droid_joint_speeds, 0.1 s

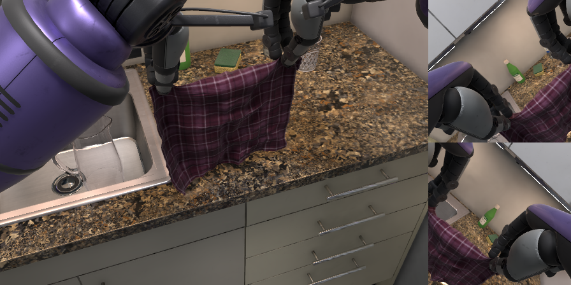R joints 63 21 -53 118 26 -99 50, 765 -57 305, 26 2 -97, 94 23 25, 0, tips 26 72 218, 40 95 218, 11 92 219, -18 75 98, -39 73 89. L joints 59 29 -47 126 24 -106 54, 745 174 305, 26 2 -96, -96 4 -26, 0, tips 26 -69 218, 42 -90 219, 11 -90 219, -18 -75 98, -39 -73 89. Torso joints 587. Camera 113 202 713, 73 -13 -67, -21 -98 -4

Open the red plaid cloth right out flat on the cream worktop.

[0.00, -0.02, -0.01, -0.03, -0.01, 0.00, 0.00, 1.00, 0.000, 0.000, 0.000, 0.000, 0.000, 0.000, 0.000, 0.000, 0.000, 0.000, 0.000, 0.000, 0.000, 0.000, 0.000, -0.02, 0.02, 0.01, -0.01, 0.01, 0.03, -0.01, 1.00, 0.000, 0.000, 0.000, 0.000, 0.000, 0.000, 0.000, 0.000, 0.000, 0.000, 0.000, 0.000, 0.000, 0.000, 0.000, 0.000]
